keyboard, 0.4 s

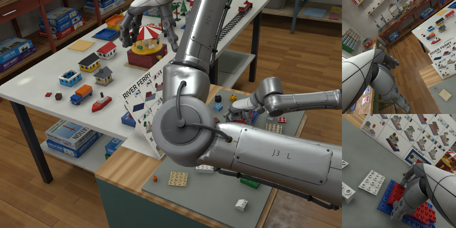R 217 916 1104, -2 100 0, -86 -2 51, 28, tips 15 21 121, 17 82 122, 7 49 68, -11 47 60. L -64 358 762, 0 100 0, 91 0 -42, 104, tips 9 10 133, 25 -112 135, 6 -113 135, -11 -113 131. Base. Camera 957, -4 60 80, 100 6 0

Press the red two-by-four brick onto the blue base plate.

R> d2 f6 x15
